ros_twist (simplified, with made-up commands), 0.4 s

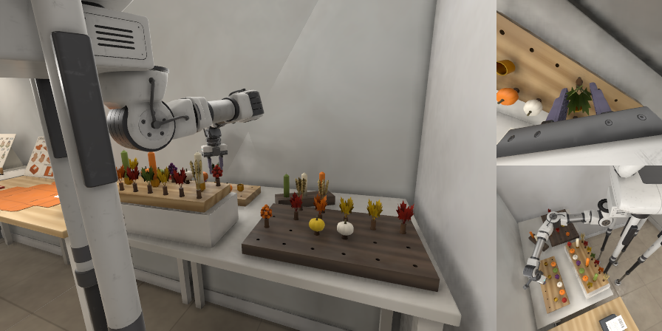R 692 403 99, 0 0 -100, 94 -35 0, 39. Base. Camera 49 -531 382, 65 72 -23, 73 -68 -5

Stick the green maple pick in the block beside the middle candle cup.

twist: {linear: {x: 0.000, y: 0.000, z: -0.027}, angular: {x: 0.00, y: 0.00, z: 0.00}}
gripper: {position: 0.032}
cmd_vel: {linear: {x: 0.000, y: 0.000}, angular: {z: 0.000}}
